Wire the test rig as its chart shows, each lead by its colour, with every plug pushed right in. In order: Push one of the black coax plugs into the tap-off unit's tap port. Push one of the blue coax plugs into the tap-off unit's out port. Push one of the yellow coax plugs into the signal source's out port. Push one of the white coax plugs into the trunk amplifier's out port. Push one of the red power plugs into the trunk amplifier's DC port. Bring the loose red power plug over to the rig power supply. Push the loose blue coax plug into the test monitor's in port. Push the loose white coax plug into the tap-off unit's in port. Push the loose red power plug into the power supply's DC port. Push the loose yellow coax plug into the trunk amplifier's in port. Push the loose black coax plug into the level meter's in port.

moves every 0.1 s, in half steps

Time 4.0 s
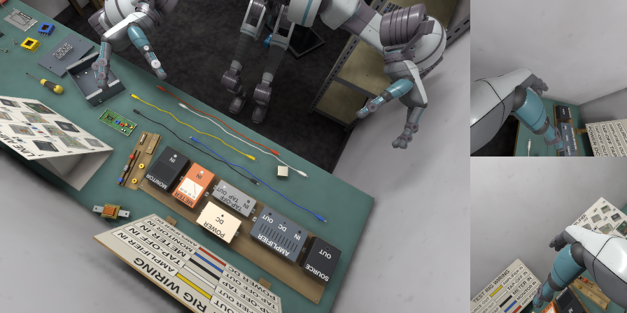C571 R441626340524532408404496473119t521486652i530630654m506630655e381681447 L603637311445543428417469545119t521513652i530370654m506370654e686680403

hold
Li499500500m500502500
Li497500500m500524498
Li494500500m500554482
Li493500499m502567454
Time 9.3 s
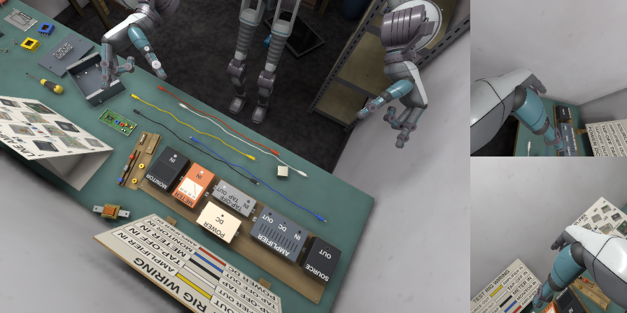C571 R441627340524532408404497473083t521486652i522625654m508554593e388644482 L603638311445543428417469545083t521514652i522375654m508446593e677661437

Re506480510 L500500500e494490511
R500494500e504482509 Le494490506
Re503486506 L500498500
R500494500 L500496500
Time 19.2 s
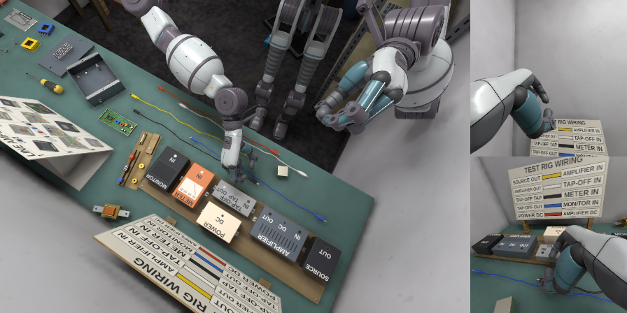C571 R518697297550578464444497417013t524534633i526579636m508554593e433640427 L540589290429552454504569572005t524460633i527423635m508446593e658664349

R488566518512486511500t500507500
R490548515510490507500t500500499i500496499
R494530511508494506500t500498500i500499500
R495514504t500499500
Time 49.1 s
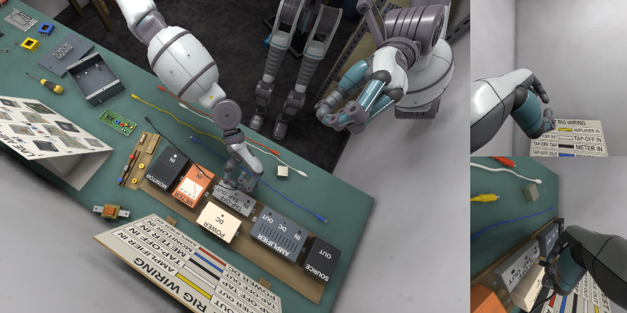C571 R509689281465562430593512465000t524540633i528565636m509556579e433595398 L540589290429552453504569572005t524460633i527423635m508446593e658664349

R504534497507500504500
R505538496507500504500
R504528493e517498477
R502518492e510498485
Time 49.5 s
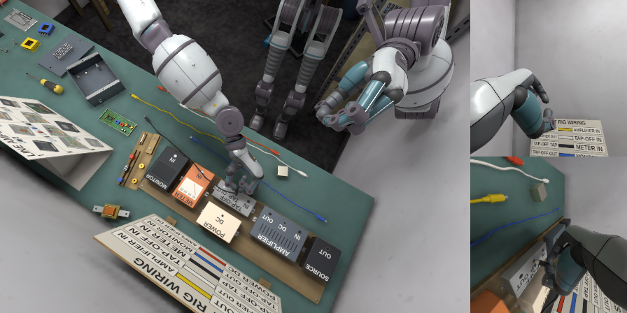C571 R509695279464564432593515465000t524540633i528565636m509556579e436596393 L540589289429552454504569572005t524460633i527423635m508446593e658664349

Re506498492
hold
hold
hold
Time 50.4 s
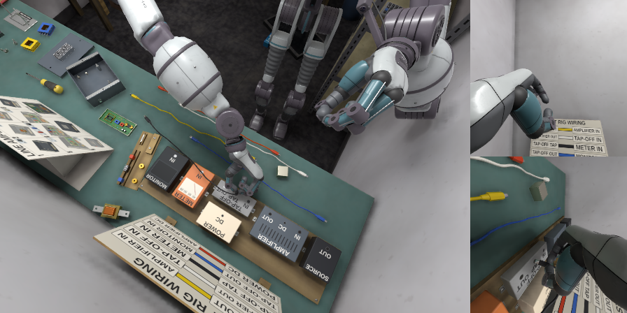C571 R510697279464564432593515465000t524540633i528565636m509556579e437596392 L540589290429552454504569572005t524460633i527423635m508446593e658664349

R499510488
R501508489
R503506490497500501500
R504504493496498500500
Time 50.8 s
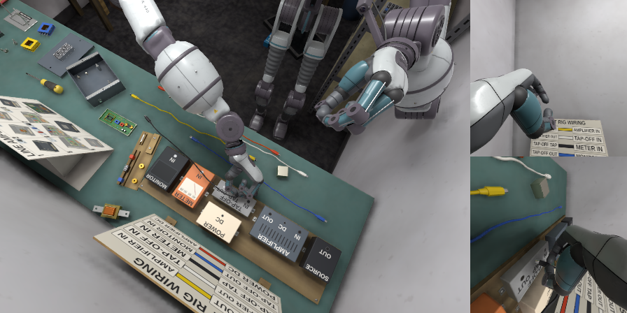C571 R510699277464564432593515465000t524540633i528565636m509556579e438598391 L540589289429552454504569572005t524460633i527423635m508446593e658664349

R501504494491498500500
R500504500483500498500
R499510506477500497500
R500508509470500497500
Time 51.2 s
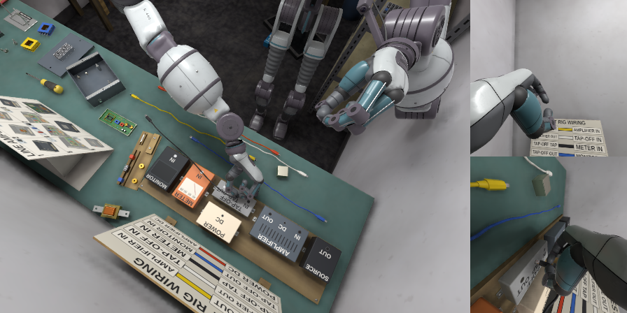C571 R510699276465559427593512465000t524540633i528565636m509556579e436609397 L540589289429552454504569572005t524460633i527423635m508446593e658664349

R501508512465498497500
R500508513463498496500
R499510515465498497500
R500510513470500497500
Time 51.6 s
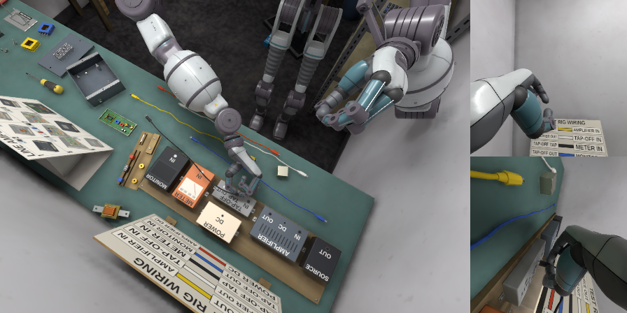C571 R510699277467542416593502464000t523540633i528565636m509556579e435633413 L540589290429552454504569572005t524460633i527423635m508446593e658664349

R501510512474500498500
R500508509480500499500
R500508509485500499500
R500506504501500498500
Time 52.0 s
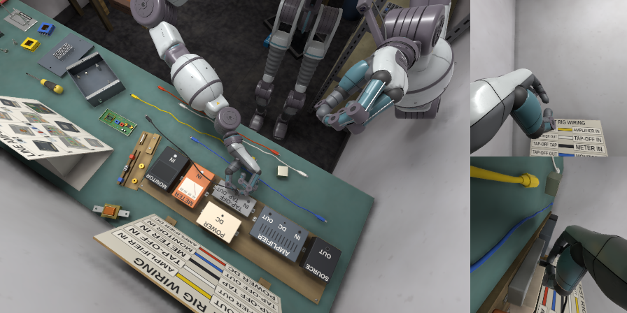C571 R509699279467528410593494464000t522540633i528565636m509556579e439648424 L540589290429552454504569572005t524460633i527423635m508446593e658664349

R501504503518500496500
R499500497527500496500
R499502497529500497500
R499502502519500499500
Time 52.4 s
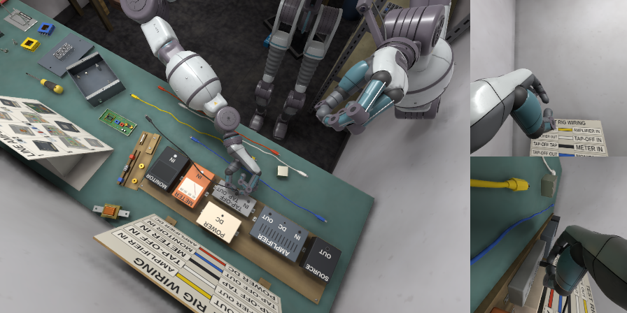C571 R510699279468541415593498464000t522541633i528566636m509556579e435635416 L540589289429552453504569572005t524460633i527423635m508446593e658664349

hold
R500504504503500499500
hold
hold
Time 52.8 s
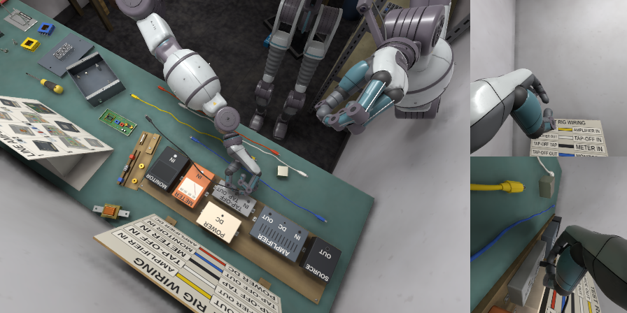C571 R510700279468544416593499464000t522541633i527566637m509556579e434631414 L540589290429552454504569572005t524460633i527423635m508446593e658664349

R496504503t505515494i504484490
Rt505515493i504484489
R496508503
R497512501
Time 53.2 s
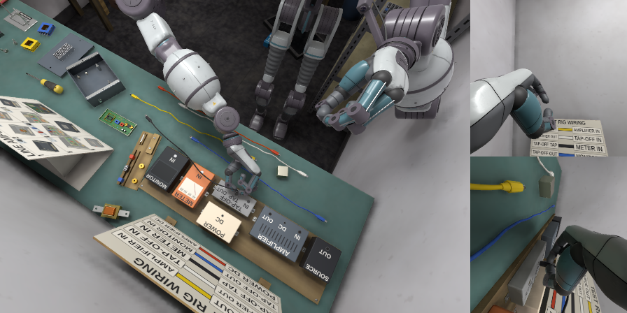C571 R509700279468544416593499464000t522541633i527566637m509556579e434631414 L540589290429552454504569572005t524460633i527423635m508446593e658664349

R497516501
R496520503
R496524503
R496522503e502506501
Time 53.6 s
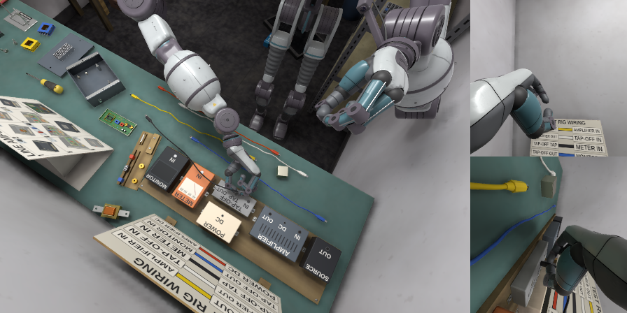C571 R509701279468544416593499464000t521541633i527566637m509556579e435633414 L540589290429552454504569572005t524460633i527423635m508446593e658664349

hold
hold
R498514504
R498510504
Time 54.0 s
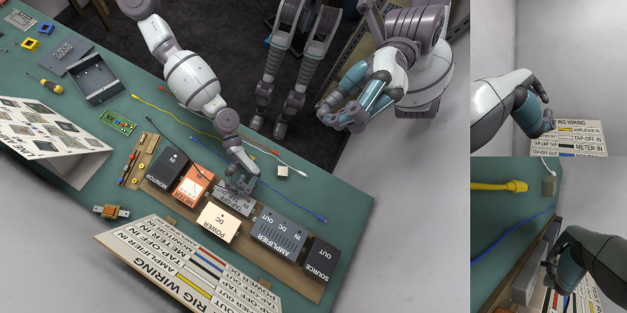C571 R509701279468544416593499464000t521541633i527566637m509556579e435632414 L540589290429552454504569572005t524460633i527423635m508446593e658664349

R498508504
hold
hold
R498514504t505514494
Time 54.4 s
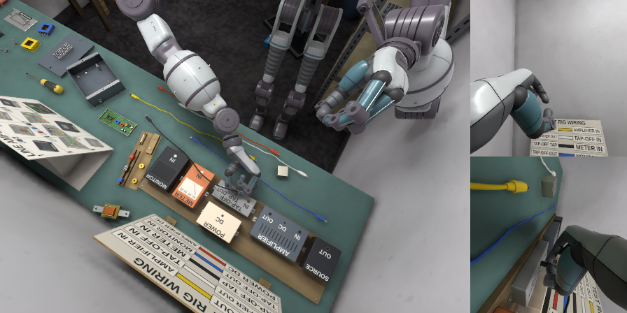C571 R509701279468545416593499464000t521541633i527566637m509556579e435632413 L540589290429552454504569572005t524460633i527423635m508446593e658664349

R498518504
R498524504t504513494i503484490
R498528504
hold
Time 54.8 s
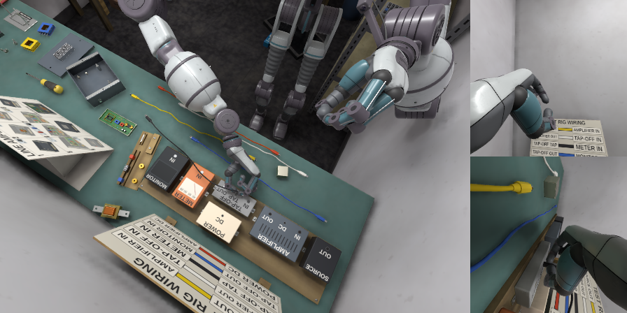C571 R509703279468545416593499463000t520542633i528566638m509556579e435633414 L540589290429552454504569572005t524460633i527423635m508446593e658664349

hold
R498502504
R498496504
R498496504
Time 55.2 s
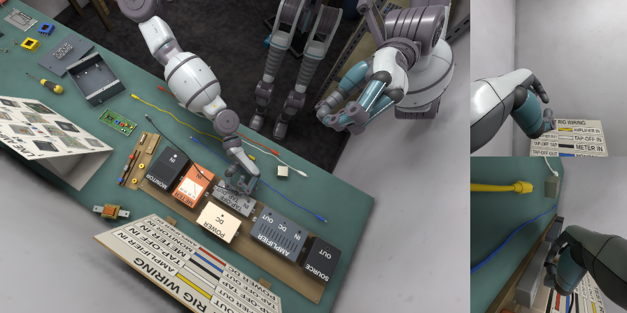C571 R509703279468545417593499464000t521542633i529566638m509556579e435633414 L540589289429552454504569572005t524460633i527423635m508446593e658664349

hold
hold
hold
hold
Rt502506497i500492495
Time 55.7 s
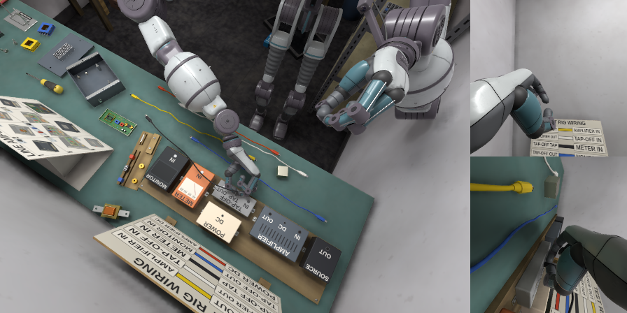C571 R509703279468545416593499464000t521542633i529566638m509556579e435633414 L540589289429552453504569572005t524460633i527423635m508446593e658664349

R498496504t499500500i500499500
Rt500499500i500501500
hold
Rt500498500i500501500
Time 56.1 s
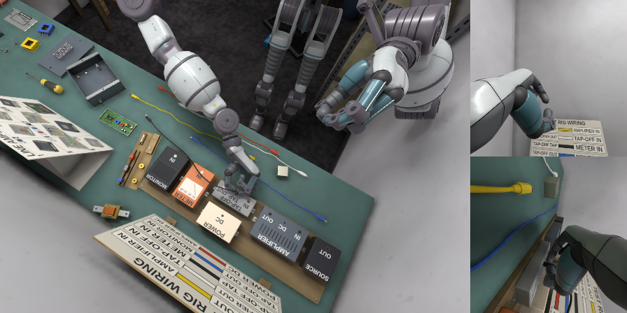C571 R509703279468545416593499464001t521541633i528568638m509556579e435633414 L540589290429552453504569572005t524460633i527423635m508446593e658664349

Rt500498500i500501500
Rt500495500i500505500m500500501
Rt501495500i499510498m500499506
Rt502497500i498509497m500498509
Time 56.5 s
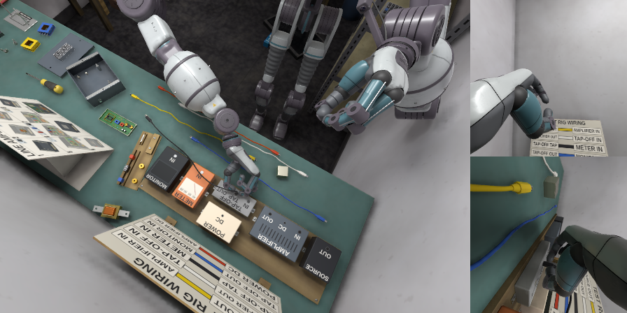C571 R509702279468545417593499464007t521537633i528573638m509556581e435633414 L540589290429552454504569572005t524460633i527423635m508446593e658664349

Rt502501500i498504498m500498509
Rt502503500m500500507
R502500501t501503500m500500505
R503496506t501503500
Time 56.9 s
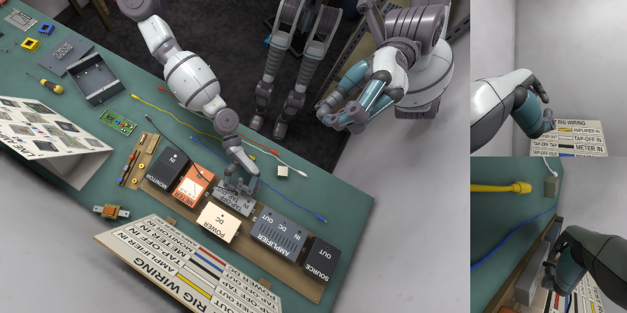C571 R509702279468545417593499464007t524538633i526577636m509554591e435633414 L540589290429552454504569572005t524460633i527423635m508446593e658664349

R504494514
R509488525
R514480537
R520472543501500498500
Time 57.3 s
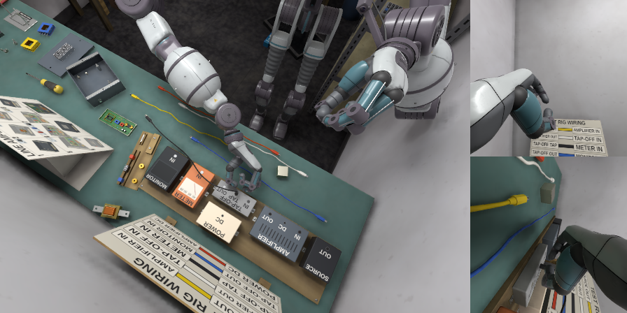C571 R511700284468545417593499464005t524540633i526577636m509554592e433631416 L540589289429552454504569572005t524460633i527423635m508446593e658664349

R522468544503502495500
R529468536504506488500
R531472523504512484500e498498499
R533480506507516479500e508508489
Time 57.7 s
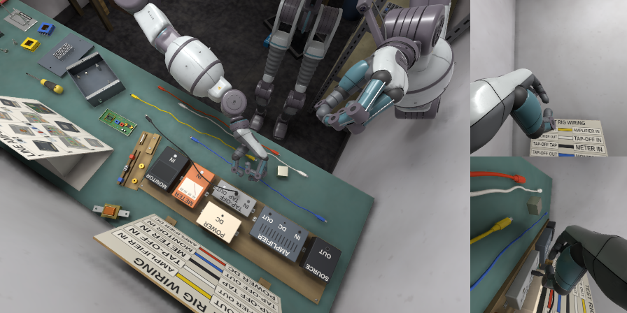C571 R516694291467549419591494460005t524540633i526577636m509554592e431629419 L540589290429552454504569572005t524460633i527423635m508446593e658664349

R536488492510520473500e518518483
R534492484510522469500e525526479
R534496482510522469500e527530478
R534498484510522469500
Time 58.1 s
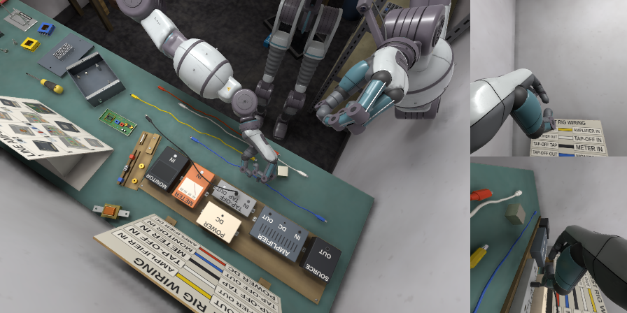C571 R523692290467561428582480446005t524540633i526577636m509554592e435634415 L540589289429553454504569572005t524460633i527423635m508446593e658664349

R534494482510522469500
R533496481511522467500
R533496481510522469500
R534496482510522469500
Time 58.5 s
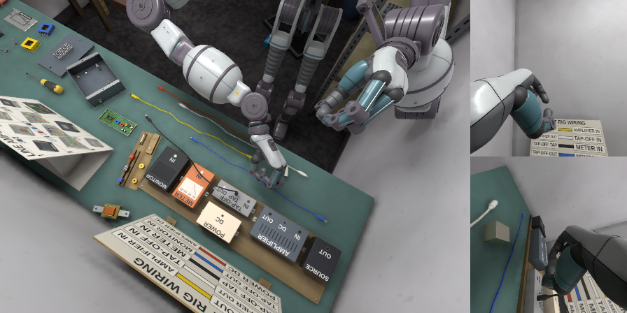C571 R530692286472573438566468432005t524540633i526577636m509554592e441640411 L540589290429552453504569572005t524460633i527423635m508446593e658664349

R534496484510524469500e533530481
R532494483510524469500
R532496483510522469500
R532498483508522468500
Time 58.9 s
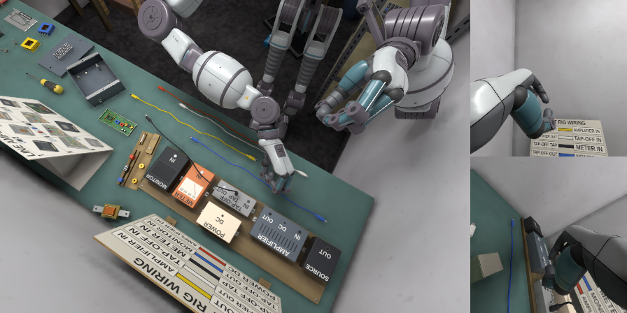C571 R537691283480583448546461420005t524540633i526577636m509554592e448646407 L540589290429552453504569572005t524460633i527423635m508446593e658664349

R532496483508522468500
R532496483510522469500
R533496481510522469500e539526482
R532502483510522469500e540526485
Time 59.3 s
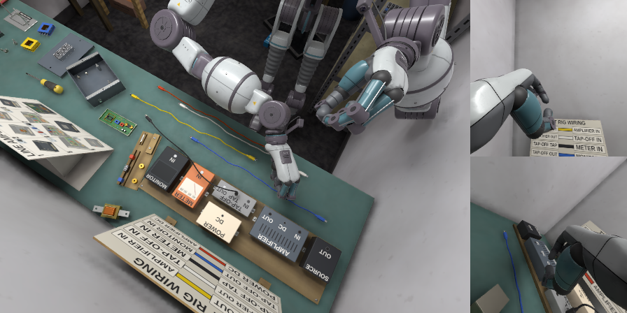C571 R544691280492590457523459412005t524540633i526577636m509554592e456652404 L540589290429552453504569572005t524460633i527423635m508446593e658664349

R534506482510522469500e543530487
R534512482510522469500e549536490
R535518480510522469500e553538490
R536522479510522469500e555538491
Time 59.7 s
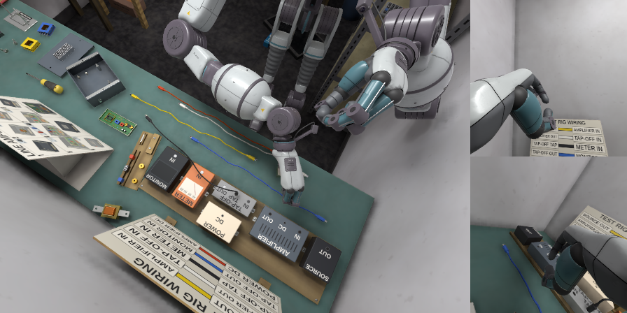C571 R551693277506593464500464407005t524540633i526577636m509554592e465659402 L540589290429552453504569572005t524460633i527423635m508446593e658664349

R538526479510524469500e557538492
R539528482509524471500
R539526482509522471500
R539526482510522469500
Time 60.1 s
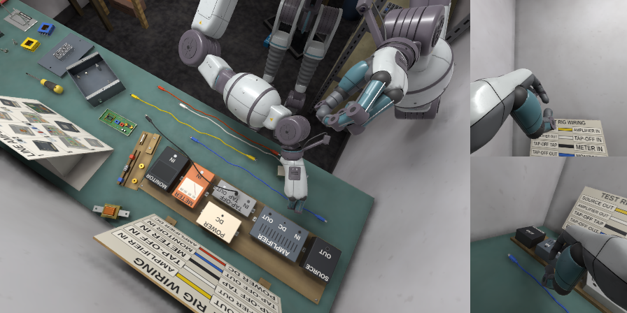C571 R559698273519593468481472406005t524540633i526577636m509554592e477666400 L540589289429552453504569572005t524460633i527423635m508446593e658664349

R537528481510522469500
R540528480510522469500
R540528480508522468500e558526497
R536526483509522471500
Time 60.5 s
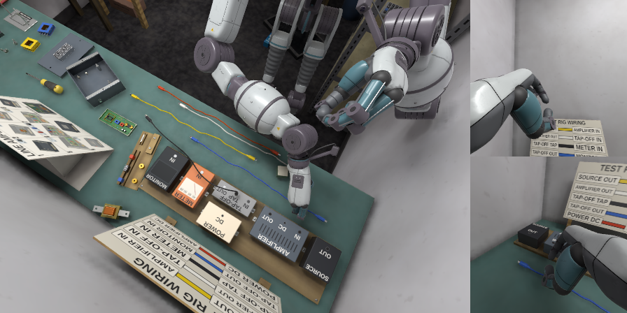C571 R569704269537588471459488409005t524540633i526577636m509554592e489673400 L540589290429552453504569572005t524460633i527423635m508446593e658664349

R531524485507520474500
R526518489506516480500
R517514493505510487500
R509506496502506492500
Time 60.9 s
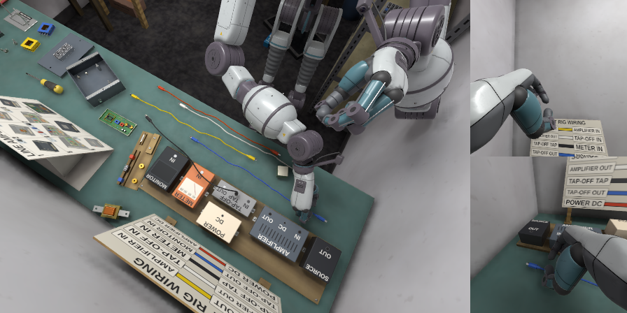C571 R574708267547584471448499414005t524540633i526577636m509554592e498676400 L540589290429552453504569572005t524460633i527423635m508446593e658664349

hold
hold
hold
hold
R508506493
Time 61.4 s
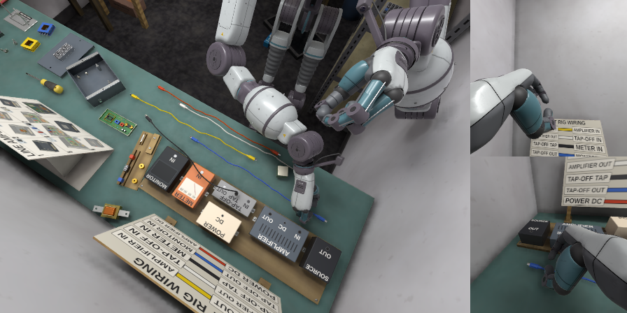C571 R575708266548583471447500415005t524540633i526577636m509554592e499676400 L540589290429552454504569572005t524460633i527423635m508446593e658664349

R518512487499502502500
R531520480499504502500
R536526476499506502500
R535530478500506500500e542498481
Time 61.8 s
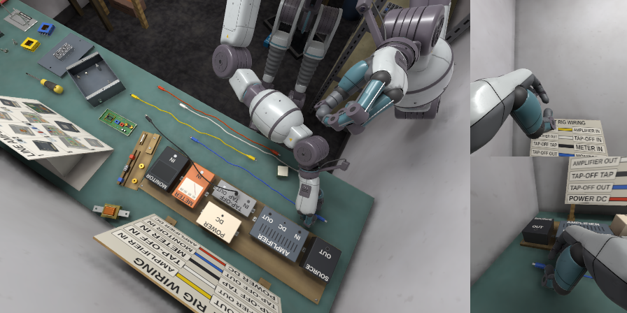C571 R580712263546583469446500416005t524540633i526577636m509554592e506677398 L540589290429552453504569572005t524460633i527423635m508446593e658664349

R525530484
R512524490
R505516496
hold
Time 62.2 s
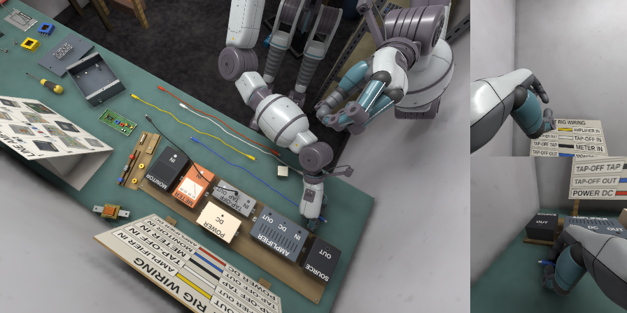C571 R583716260546583469444500417005t524540633i526577636m509554592e510676396 L540589290429552454504569572005t524460633i527423635m508446593e658664349

R500502500
hold
hold
Rt500502500i501496499
Rt500503500i501495500
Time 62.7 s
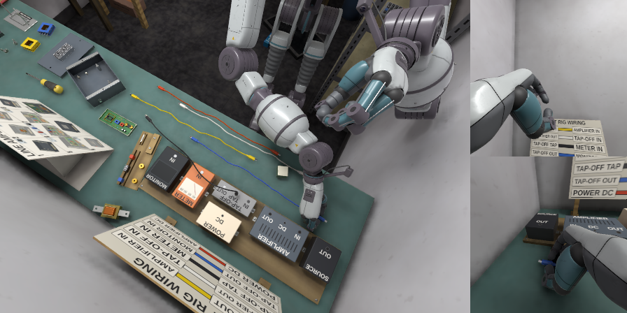C571 R584717260546583469444500417004t524540633i526576636m509554592e510676396 L540589290429552454504569572005t524460633i527423635m508446593e658664349

Rt500503500i501495500
Rt500504500i500495500
Ri500495500
Rt500499500i500499500
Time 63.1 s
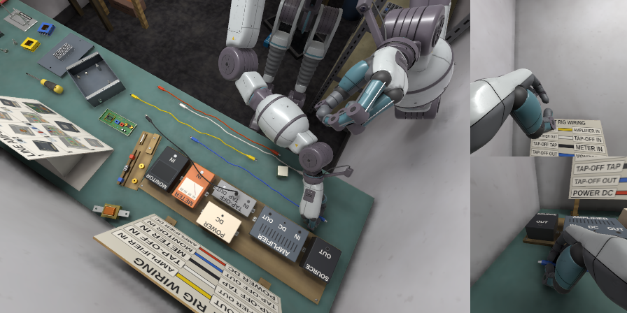C571 R583717260546583469444500417000t524543634i527571636m509554592e510676396 L540589290429552454504569572005t524460633i527423635m508446593e658664349

Rt501502498i501497498m500500499
Rt501506497i501494496m500500496
Rt501508496i502492495
Ri501493496m500500496
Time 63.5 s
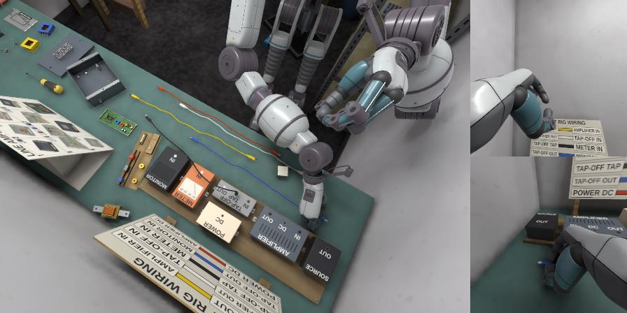C571 R583717260546583469444500417000t524544633i528570635m509554589e510677396 L540589290429552454504569572005t524460633i527423635m508446593e658664349

Rt501509497i502491496m500500496
Rt501506498i501494497m500500496
Rt500503499i500496498m500500496
Ri500496498m500500496
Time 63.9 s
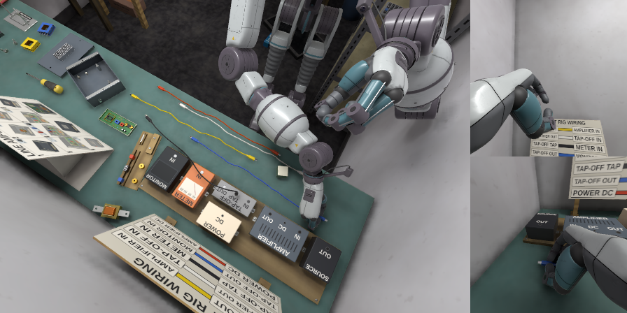C571 R583717260546583469444500417000t524544633i527570635m509554584e510676396 L540589290429552454504569572005t524460633i527423635m508446593e658664349

Rm500500496
Rt501504498i501495498m500500497
R500494500499500502500t501505498m500501497
R500484500498496504500t501506498i501494497
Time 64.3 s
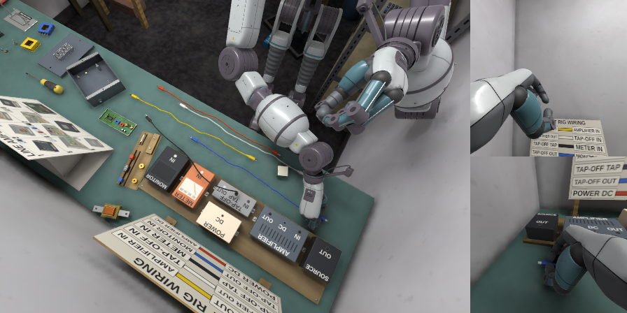C571 R583716260545583468444499417000t524544633i527570636m509555580e510676396 L540589290429552454504569572005t524460633i527423635m508446593e658664349

R497472501498492508500m500501499
R494462503497488514500
R487454507497484519500
R477450508495480522500e448472483
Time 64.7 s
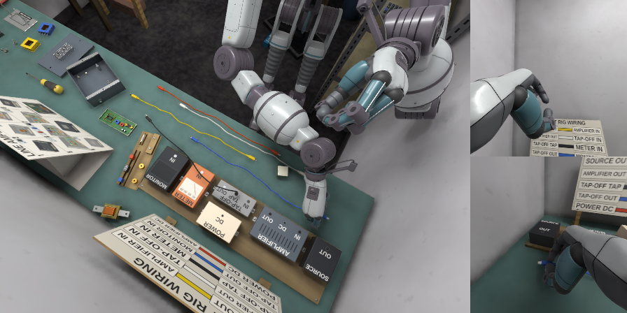C571 R581708261539587470453491412000t524544633i527570636m509555579e506674394 L540589290429552454504569572005t524460633i527423635m508446593e658664349

R469452511494478524500i501493497
R466454513495476527500t501508497i501492496
R464458517494474528500t502509496i502491495
R462456516494474528500t502508497i502492496m500501499
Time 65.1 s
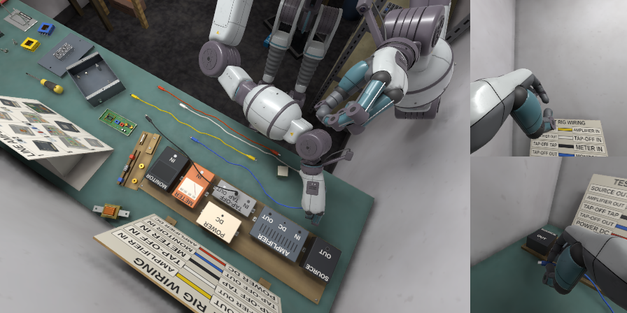C571 R574699264527592471471479407000t524544633i527570636m509555579e493668392 L540589290429552454504569572005t524460633i527423635m508446593e658664349

R462458516495474527500t502509496i502491495
R463456514495474527500t502510495i502490494e433454489
R460458515494474528500t501509496i501491495e432450491
R459462517494474528500t501510495i501490494e435452495
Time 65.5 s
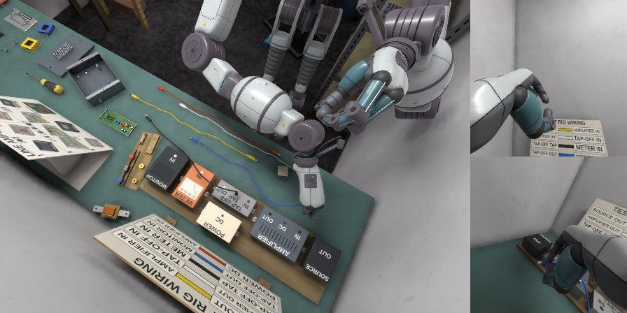C571 R566691267513595470493471405000t524544633i527570636m509556578e480660391 L540589290429552454504569572005t524460633i527423635m508446593e658664349

R456472519497474528500t501509496i501491495e436456500
R453478520497474528500t502510495i502490494e436456505
R448484522495474527500t502511495i502489494e435456511
R447490524495474527500t502512494i502488493e435456515
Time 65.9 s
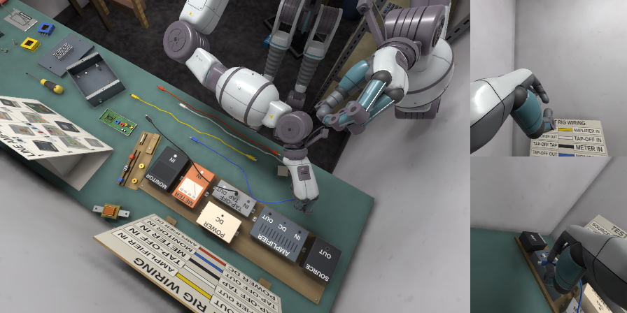C571 R557687271502595468514468406000t524544633i527570636m509556578e467651392 L540589290429552454504569572005t524460633i527423635m508446593e658664349

R444494525495474527500e436458518
R444494525494474528500t502511495i502489494e440456520
R444494525494474528500t502512494i502488493e441454521
R444494525495476527500t502511495i502489494e443452522
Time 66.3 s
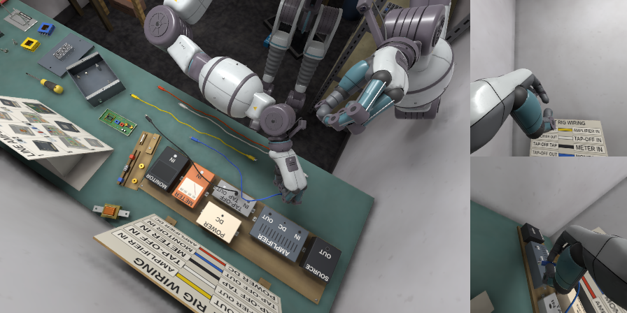C571 R543685276488591461540469414000t524544633i527570636m509556578e455642396 L540589290429552454504569572005t524460633i527423635m508446593e658664349

R444498525495476527500t502512494i502488493e445452523
R444494525494474528500t502511495i502489494
R444494525494474528500t502512494i502488493
R443496526495476527500
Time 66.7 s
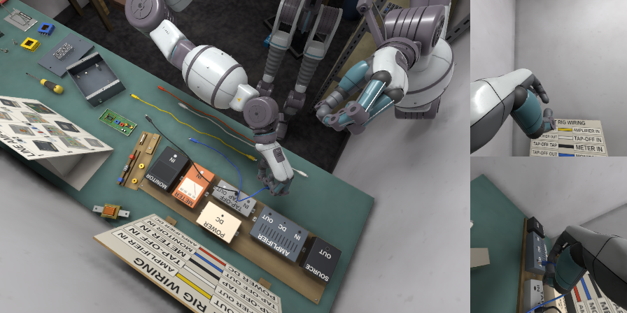C571 R532684281478586454560475424000t524544633i527570636m509556578e444633401 L540589290429552454504569572005t524460633i527423635m508446593e658664349

R443496526495476527500t502511495i502489494
R441496525496474529500t502512495i502488493
R442496524496474529500t502510495i502489494
R443498522495476527500t502512494i502488493e459442526
